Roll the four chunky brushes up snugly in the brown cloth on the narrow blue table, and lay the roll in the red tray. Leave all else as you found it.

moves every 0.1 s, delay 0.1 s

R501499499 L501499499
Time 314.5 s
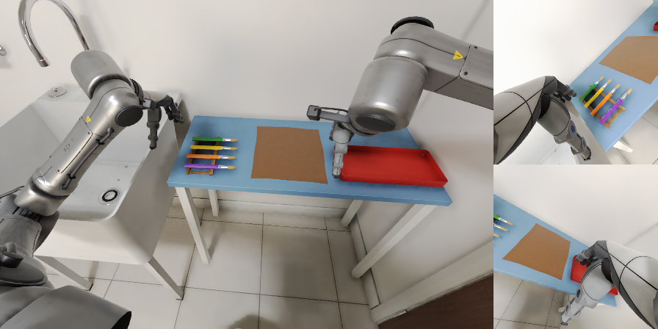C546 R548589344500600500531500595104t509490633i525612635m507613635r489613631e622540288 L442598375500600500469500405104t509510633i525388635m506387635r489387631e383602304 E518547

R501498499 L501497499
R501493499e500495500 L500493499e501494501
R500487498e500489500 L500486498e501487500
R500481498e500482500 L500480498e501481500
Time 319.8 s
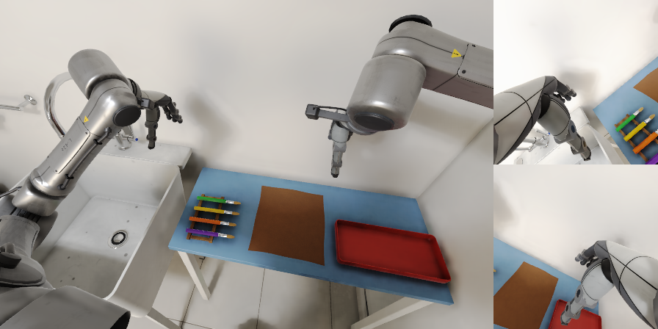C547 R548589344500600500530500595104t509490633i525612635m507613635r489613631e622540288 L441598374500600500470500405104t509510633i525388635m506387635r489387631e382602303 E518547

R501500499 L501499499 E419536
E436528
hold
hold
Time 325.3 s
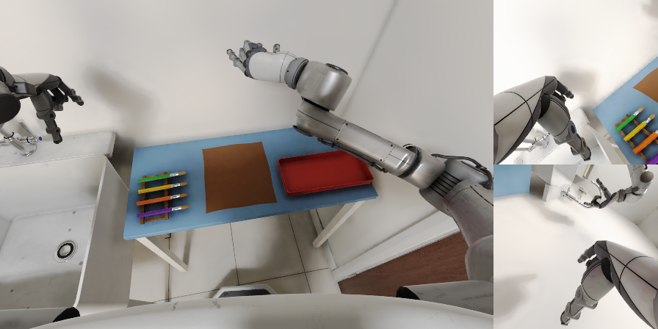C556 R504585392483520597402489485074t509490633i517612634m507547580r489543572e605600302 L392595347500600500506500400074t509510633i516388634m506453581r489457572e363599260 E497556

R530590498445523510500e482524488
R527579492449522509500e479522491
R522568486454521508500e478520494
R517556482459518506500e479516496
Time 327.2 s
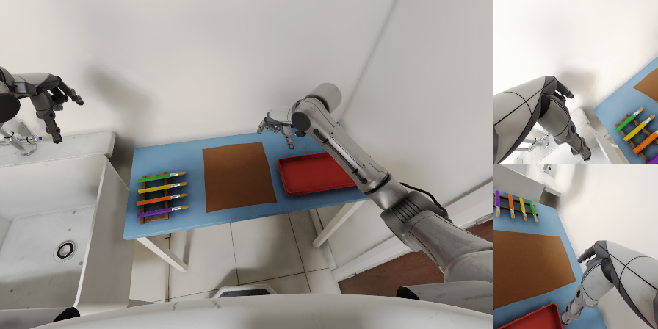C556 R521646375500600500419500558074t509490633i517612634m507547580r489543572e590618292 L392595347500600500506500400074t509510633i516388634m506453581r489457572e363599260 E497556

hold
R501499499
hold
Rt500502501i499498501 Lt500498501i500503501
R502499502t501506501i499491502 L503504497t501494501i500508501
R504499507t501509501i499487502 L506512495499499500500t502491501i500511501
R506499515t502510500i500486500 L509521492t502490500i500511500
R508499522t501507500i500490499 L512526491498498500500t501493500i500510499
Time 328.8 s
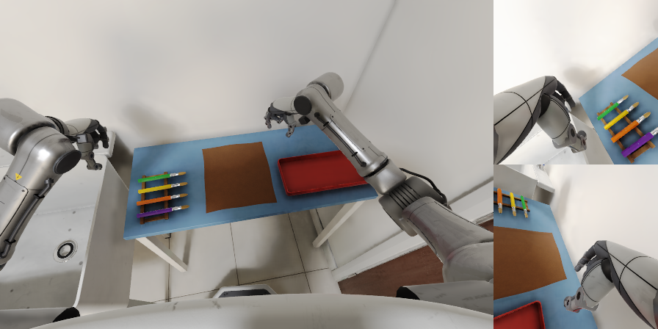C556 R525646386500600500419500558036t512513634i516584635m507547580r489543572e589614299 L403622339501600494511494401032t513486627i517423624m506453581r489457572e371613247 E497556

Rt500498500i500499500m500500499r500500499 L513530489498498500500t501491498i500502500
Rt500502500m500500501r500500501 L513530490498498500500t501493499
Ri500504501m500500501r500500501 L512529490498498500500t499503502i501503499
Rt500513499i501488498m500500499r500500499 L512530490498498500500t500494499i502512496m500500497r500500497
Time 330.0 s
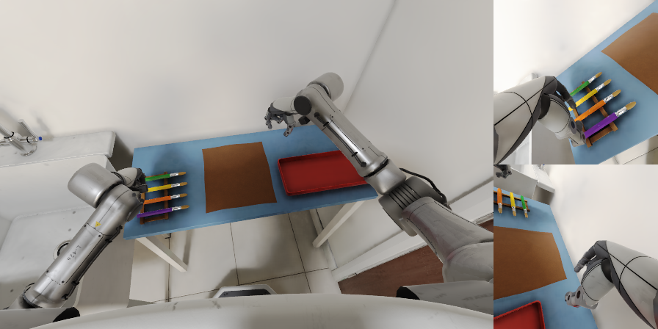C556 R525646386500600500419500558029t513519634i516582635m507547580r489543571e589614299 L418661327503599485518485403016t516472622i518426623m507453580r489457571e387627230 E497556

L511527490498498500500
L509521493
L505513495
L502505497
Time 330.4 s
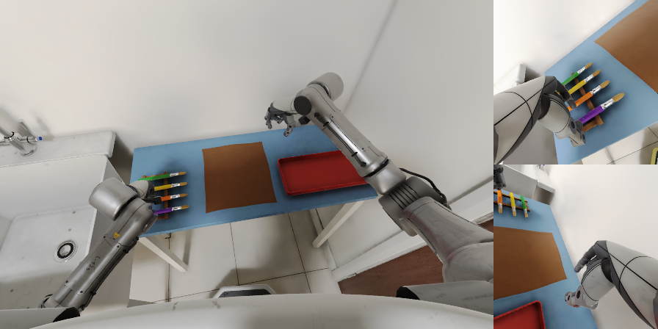C556 R525646386500600500419500558029t513519634i516582635m507547580r489543571e589614299 L422672324503599483521483404016t516472622i518426623m507453580r489457571e392630226 E497556

L501501499
hold
hold
hold
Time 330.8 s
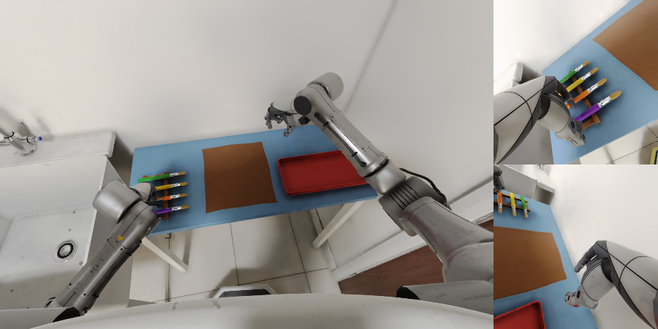C556 R525646386500600500419500558029t513519634i516582635m507547580r489543571e589614299 L423674323503599484521483404016t516472622i518426623m507453580r489457571e393630225 E497556

L500498499
hold
L500498498
hold
hold
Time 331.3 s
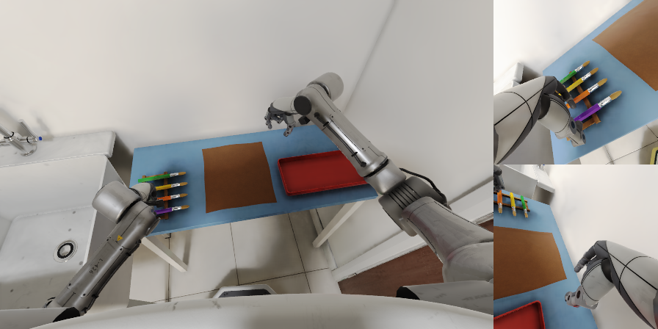C556 R525646386500600500419500558029t513519634i516582635m507547580r489543571e589614299 L423673323503599484521483404016t516472622i518426623m507453580r489457571e393630225 E497556

L500500500
L500506499t500497500i500504500
L500512499t500496500i500505500
L500515498499500499500t501496500
L500513499t501496500i501505500
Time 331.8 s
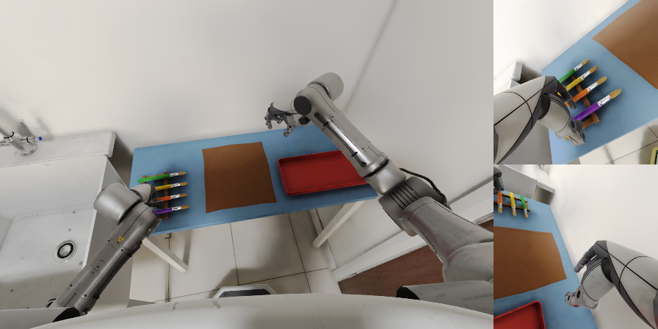C556 R525646386500600500419500558029t513519634i516582635m507547580r489543571e589614299 L422676323503599483521483404013t516470622i518429624m507453580r489457571e393631225 E497556

L499508499t501496500i501505500
Lt501496500i501505500
Lt500496500i500505500
Lt500496500i500505500
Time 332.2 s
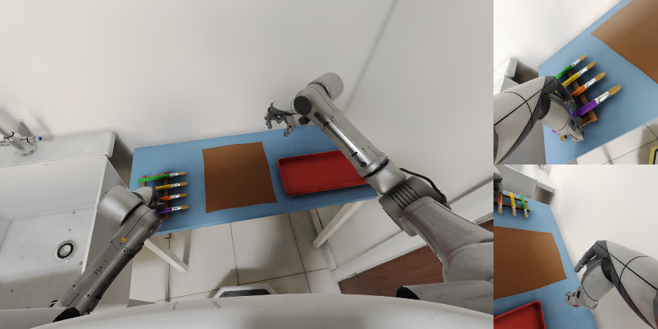C556 R525646386500600500419500558029t513519634i516582635m507547580r489543571e589614299 L422680323504598482520482404006t517466622i519434624m507453580r489457571e394631224 E497556

Lt500496501i500505500
Lt501496501i501505500
Lt500499500i500502499
L501499499t500497498i501504497m500500499r500500499
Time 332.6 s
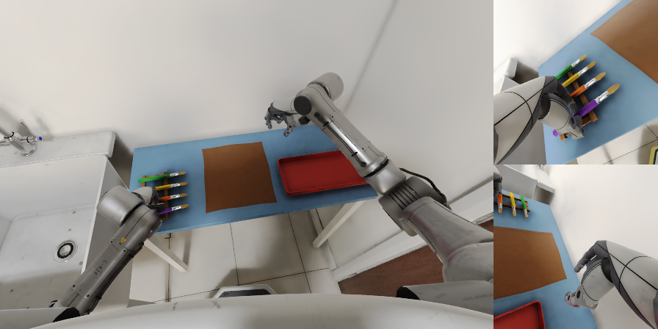C556 R525646386500600500419500558029t513519634i516582635m507547580r489543571e589614299 L422680323504598483521482404000t517462623i519438625m507453580r489457571e394631224 E497556

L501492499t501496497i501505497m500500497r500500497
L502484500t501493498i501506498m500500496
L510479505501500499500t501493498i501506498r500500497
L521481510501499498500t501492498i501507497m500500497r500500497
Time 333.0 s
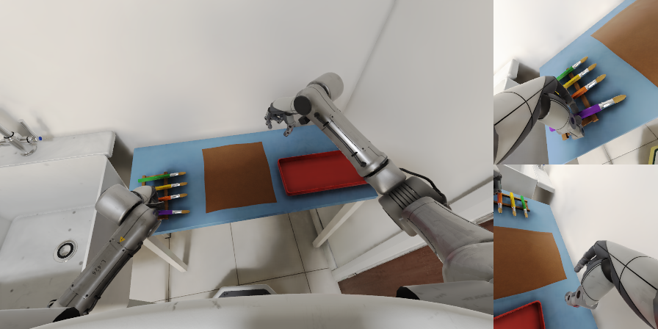C556 R525646386500600500419500558029t513519634i516582635m507547580r489543571e589614299 L423677323504598483520482404000t518462622i519439624m507453578r489457569e394631225 E497556

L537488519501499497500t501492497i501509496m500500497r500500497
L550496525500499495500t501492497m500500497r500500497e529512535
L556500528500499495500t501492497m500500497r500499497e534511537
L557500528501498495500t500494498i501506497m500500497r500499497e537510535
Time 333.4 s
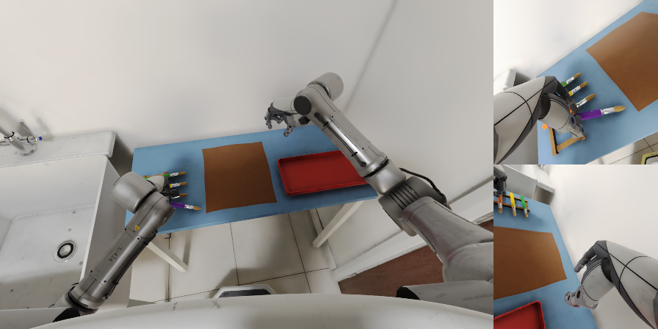C556 R525646386500600500419500558029t513519634i516582635m507547580r489543571e589614299 L436672330509598484521482404000t518458621i520443623m507453574r489457565e401634235 E497556

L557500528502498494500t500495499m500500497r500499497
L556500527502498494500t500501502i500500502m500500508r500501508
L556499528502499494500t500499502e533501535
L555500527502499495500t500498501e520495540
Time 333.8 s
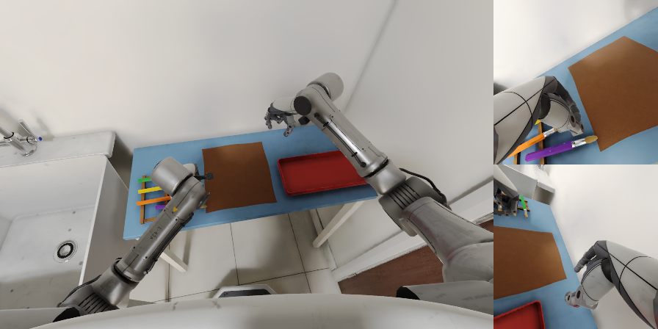C556 R524646386500600500419500558029t513519634i516582635m507547580r489543571e588614299 L460673342517597485522482404000t519457621i520444623m507454572r489456563e417638248 E497556

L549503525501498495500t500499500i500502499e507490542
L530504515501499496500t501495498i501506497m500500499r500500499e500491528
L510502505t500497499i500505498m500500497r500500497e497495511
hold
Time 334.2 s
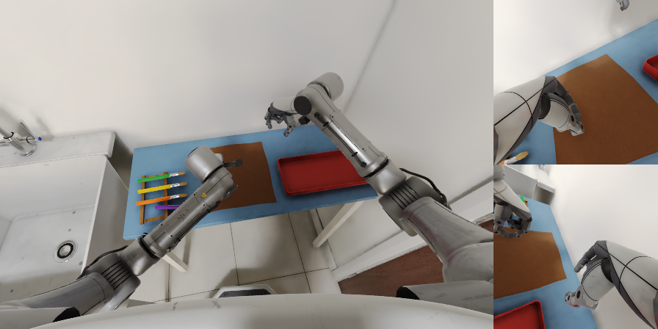C556 R524646385500600500419500558029t513519634i516582635m507547580r489543571e588614298 L479674352523596486523481404000t518457623i520444624m507453580r489457571e422635262 E497556

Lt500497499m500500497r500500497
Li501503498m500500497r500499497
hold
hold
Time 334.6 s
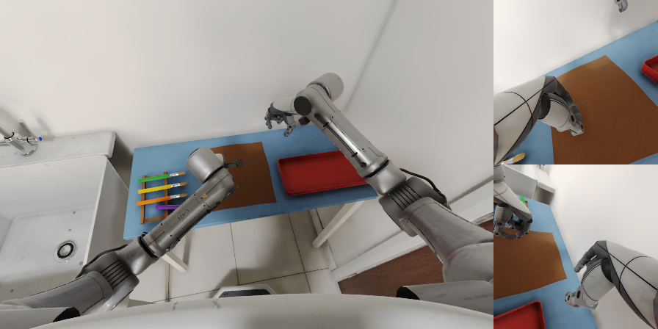C556 R524646386500600500419500558029t513519634i516582635m507547580r489543571e588614299 L480674352524596487522482404000t518457623i520445624m507453576r489457567e422635263 E497556

L495499497500501501500t500499499i500500499
L488499492501501502500t499506500i499493500m500500502r500500502
L477499485501502503500t498512500i498485500m499499504r500501505
L466499479502504504500t498513500i498484500r500501505
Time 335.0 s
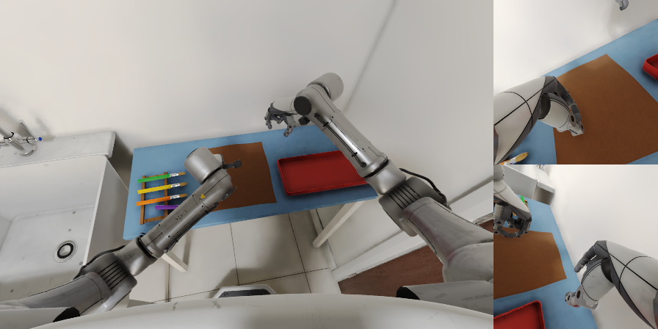C556 R524646385500600500419500558029t513519634i516582635m507547580r489543571e588614299 L478674351522597487522482404000t518458622i520443624m507453575r489456566e420635261 E497556

L458499475502505506500m500500502
L455499474503505507500m500500502e461494475
L455500474502505507500
L455500474502506506500m500500502
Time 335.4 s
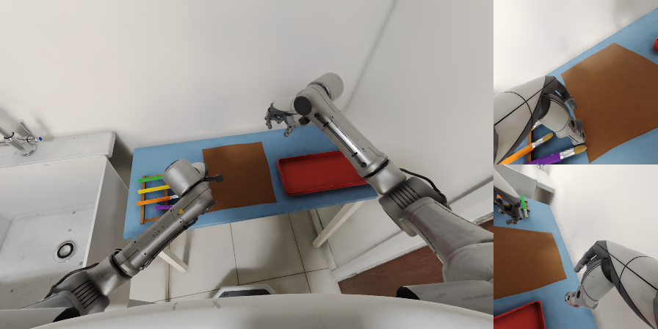C556 R524646386500600500419500558029t513519634i516582635m507547580r489543571e589614299 L462674342514598490517487402014t516470622i518427624m507453578r489457571e407634251 E497556

L456499474502505506500i500501500
L458499474502505506500
L466500479502504505500
L477500486501503504500
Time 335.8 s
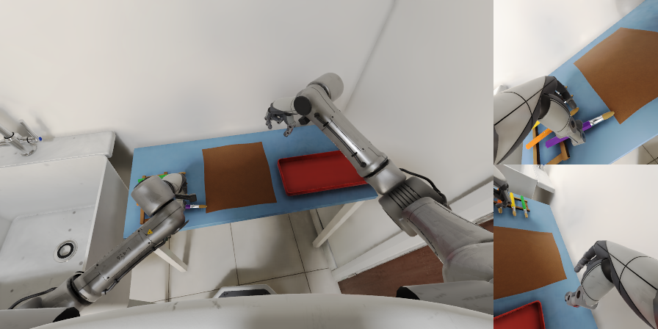C556 R525646386500600500419500558029t513519634i516582635m507547580r489543571e589614299 L443674331504600492511492401015t516471622i518427624m507453580r489457571e392630239 E497556

L487500492
hold
hold
hold
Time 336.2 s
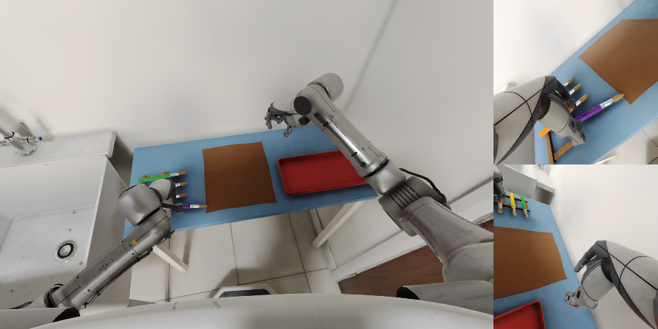C556 R525646386500600500419500558029t513519634i516582635m507547580r489543571e589614299 L436674328501600493508493401014t516471622i518428624m507453580r489457571e387627234 E497556

L500500499e498498504
L500507499t500496500i500504500
L500514499t501495500i500505500
L501517499t501495500i501505500
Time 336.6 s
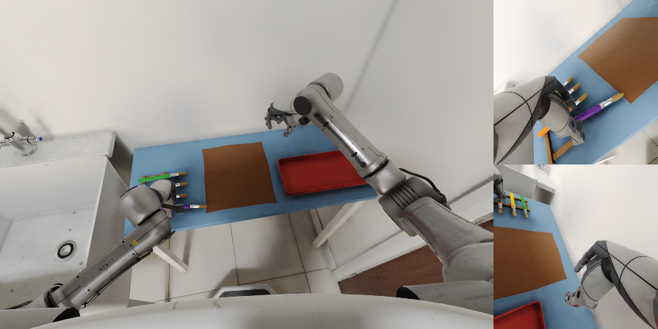C556 R525646386500600500419500558029t513519634i516582635m507547580r489543571e589614299 L436676328501600493508493401012t516469622i518429624m507453580r489457571e386627234 E497556

L501515499t501495500i501505500
L500509499t501495500i501505500
Lt501495500i500505500
Lt501495500i500505500
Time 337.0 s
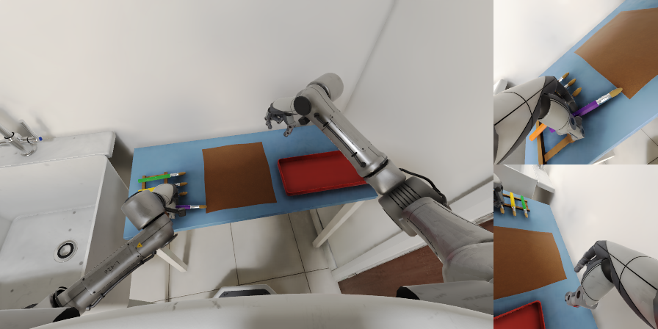C556 R524647386500600500419500558029t513519634i516582635m507547580r489543571e589614299 L436681328501600493508493401003t517463622i519435624m507453580r489457571e388628233 E497556

Lt500499500i500501500
Lt500497499i500503498m500500499
Lt500496498i501505497m500500497r500499497
Lm500500496r500500497
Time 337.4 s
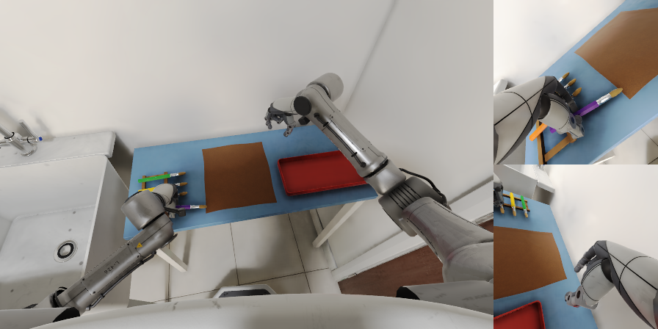C556 R525647386500600500419500558029t513519634i516582635m507547580r489543571e589614299 L436681328501600493508493401000t518461622i519437624m507453580r489457571e388628233 E497556

L501499499t500495498i501505498r500500497
L501492499t501494498i501505498m500500497r500500497
L502483500t501493498i501506498m500500497r500500497
L507477504500500499500t501492498m500500497r500500497
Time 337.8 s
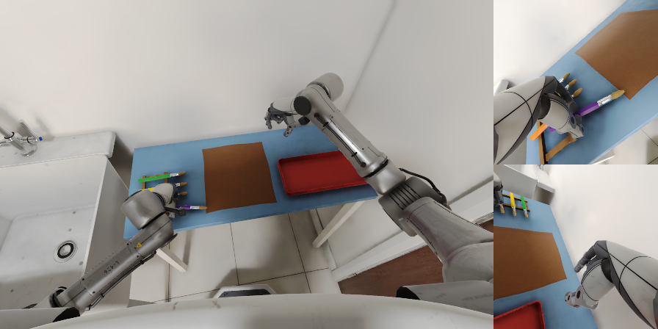C556 R525647386500600500419500558029t513519634i516582635m507547580r489543571e589614299 L436680328501600493508493401000t518461622i519438623m507453576r489456567e388628233 E497556

L515478509499499498500t501492497i501507497m500500497r500499497
L532486518498496496500e521510529
L546495526498495494500t501492497i501508497m500500497r500499497e535515537
L554500530498494492500e544515539
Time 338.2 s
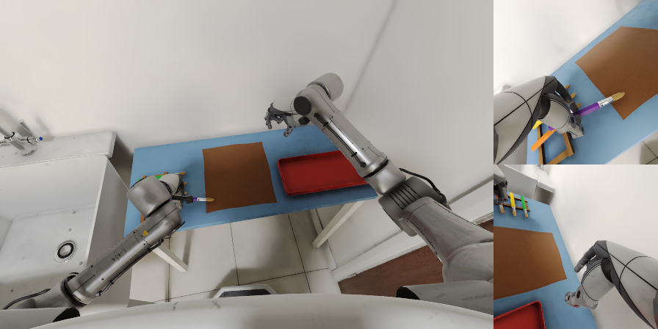C556 R525646386500600500419500558029t513519634i516582635m507547580r489543571e589614299 L446673333505599491511491401000t518461622i519438624m507453572r489455563e392629240 E497556

L555500530498494492500t500492497m500500497r500499498e546512538
L555500530498494492500
L553501529498494493500
L548504527498494493500t500491497m500499498r500499499
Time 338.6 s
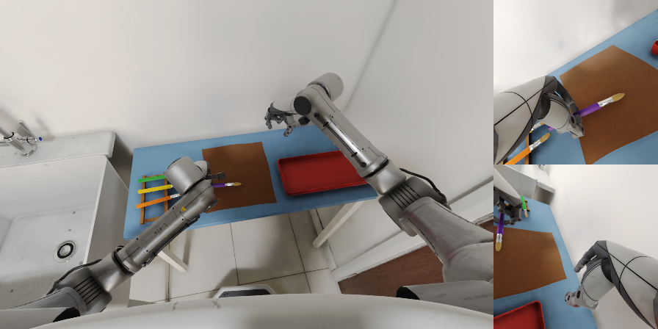C556 R524646386500600500419500558029t513519634i516582635m507547580r489543571e588614299 L469673346517598488518485403000t518461623i519438624m507453569r489454561e410634255 E497556

L541508522499495494500e529497528
L526514513500497496500e509494522
L510519505t500491496e499496511
L500518500
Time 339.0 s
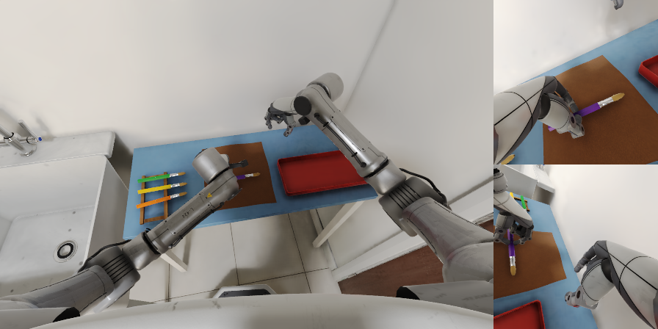C556 R524646385500600500419500558029t513519634i516582635m507547580r489543571e588614299 L483678354524596487523482404000t518461623i519438624m507452567r489454560e422634265 E497556

L498512499
L499505499
Lt500491496
Lt500491496
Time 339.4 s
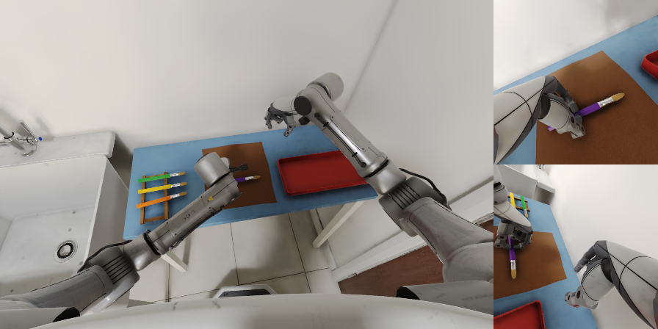C556 R524646386500600500419500558029t513519634i516582635m507547580r489543571e588614299 L484682354525596488523482404000t518461623i519438624m507452567r489454560e422634266 E497556

Lt500491496
Lt500491497
Lt500491497
L499499499t500491496
Lt500491496
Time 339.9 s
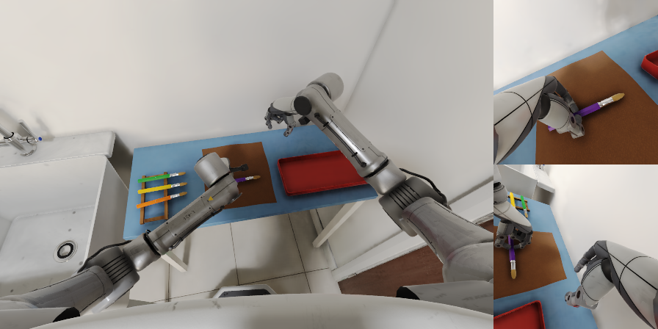C556 R524646386500600500419500558029t513519634i516582635m507547580r489543571e588614299 L484682354525596488523482404000t518461623i519438624m507452567r489454560e422634265 E497556

L499499499t500491496
Lt500491496
Lt500491496
Lt500491496
Lt500496498i501504498
L499498499t500500501i500501500
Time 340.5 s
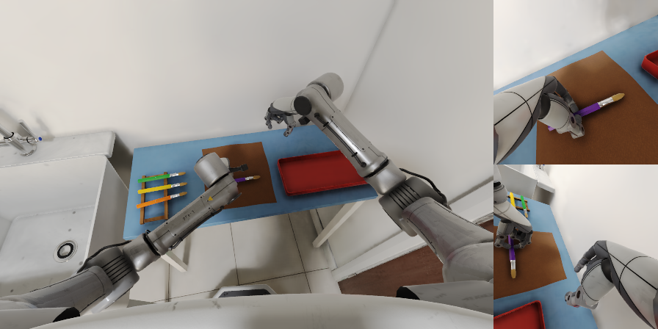C556 R524646386500600500419500558029t513519634i516582635m507547580r489543571e588614299 L483682354525596488523482404000t518461623i519438624m507452567r489454560e422634265 E497556

Lt500501500i500499500
hold
L500493499t500501500i500498500
L500484499t500502500i500498500
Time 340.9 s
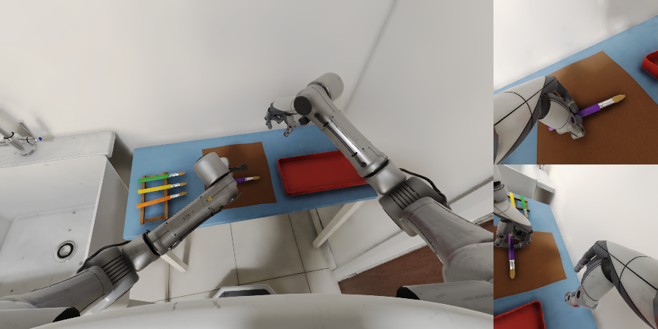C556 R524646386500600500419500558029t513519634i516582635m507547580r489543571e588614299 L483682354525596488523482404001t518462623i519438624m507452567r489454560e422634265 E497556

L492478498t499505500i499495500m500500501r500501501
L479479496499501502500t499508499i499492499m500501506r500502505
L461485494499501504500t499509499i499491499r500501506
L445492492499502505500m500500506r500501506e461492493
